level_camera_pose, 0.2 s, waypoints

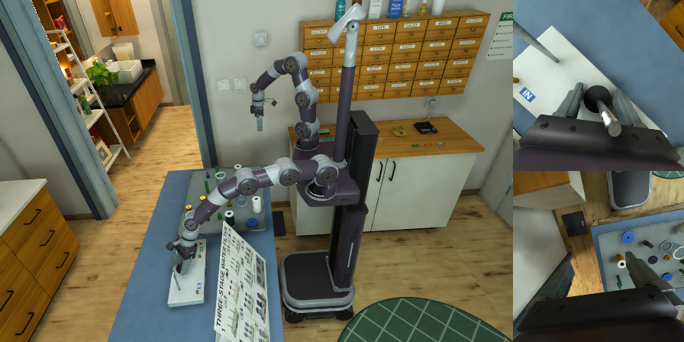R -32 809 1555, 0 100 0, 3 0 -100, 94. L -390 1064 797, -36 88 -30, -63 0 77, 56. Base. Camera 1111, -4 59 81, 100 6 0
R492702639500600500503500400094 L402766449464588470437500577056 B500500500

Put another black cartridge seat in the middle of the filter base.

L402766449464588470437500577061
